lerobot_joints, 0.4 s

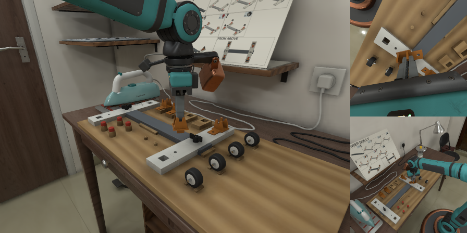R joints -18 -12 120 0 72 33, 498 144 879, 0 1 -100, 27 96 1, 4. Camera 315 -322 1084, 32 87 -38, 94 -35 -2
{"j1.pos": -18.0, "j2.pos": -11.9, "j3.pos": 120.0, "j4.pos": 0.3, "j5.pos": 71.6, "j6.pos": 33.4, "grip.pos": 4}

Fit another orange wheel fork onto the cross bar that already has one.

{"j1.pos": -14.7, "j2.pos": -17.4, "j3.pos": 124.9, "j4.pos": 0.2, "j5.pos": 72.2, "j6.pos": 74.7, "grip.pos": 0}
